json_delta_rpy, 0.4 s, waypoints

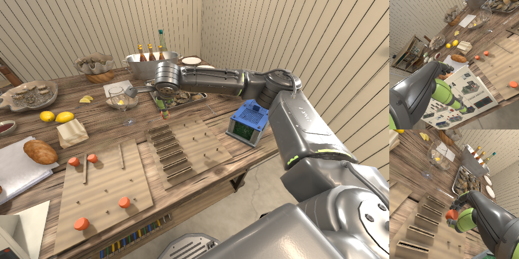R 560 -110 185, 3 -2 -100, 100 -2 3, 23, tips 15 28 124, 23 65 125, 5 66 125, -10 43 56, -22 42 51. L 354 413 323, 0 -1 -100, -100 0 0, 96, tips 15 12 123, 21 -106 124, 4 -106 125, -13 -107 122, -28 -104 102. Base. Camera 95 -32 544, 64 -30 -71, -42 -91 0

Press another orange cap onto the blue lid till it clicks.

{"right": {"position": {"x": -7.3, "y": -143.4, "z": 0.0}, "rotation": {"roll": 0.2, "pitch": 0.0, "yaw": -19.5}, "grip": 0.09, "thumb": {"thumb_x": 3.0, "thumb_y": 32.9, "thumb_z": -13.1}, "index": {"index_x": -2.0, "index_y": -15.0, "index_z": -4.9}, "middle": {"middle_x": 0.0, "middle_y": -16.9, "middle_z": -7.0}, "ring": {"ring_x": -0.1, "ring_y": 0.3, "ring_z": -0.2}, "little": {"little_x": 0.5, "little_y": -0.3, "little_z": 0.5}}, "left": {"position": {"x": 0.0, "y": -0.3, "z": 0.6}}}
